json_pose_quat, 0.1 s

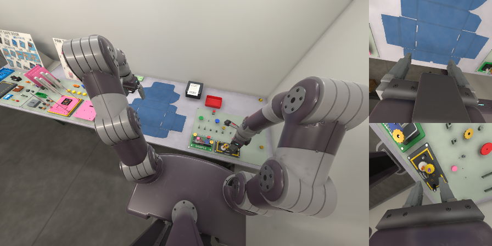R 304 -190 97, 0 0 -100, 94 -35 0, 42. L 416 417 213, 0 0 -100, 0 -100 0, 94. Base. Camera 5 17 753, 48 12 -87, 24 -97 0
{"right": {"position": [0.304, -0.190, 0.097], "rotation": [0.001, -0.822, -0.570, -0.001], "gripper": 0.042}, "left": {"position": [0.416, 0.417, 0.213], "rotation": [0.001, 1.000, 0.000, -0.001], "gripper": 0.094}, "base": [0.000, 0.000, 0.000]}

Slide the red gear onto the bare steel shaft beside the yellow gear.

{"right": {"position": [0.346, -0.194, 0.099], "rotation": [0.002, -0.822, -0.570, 0.002]}, "base": [0.000, 0.000, 0.001]}
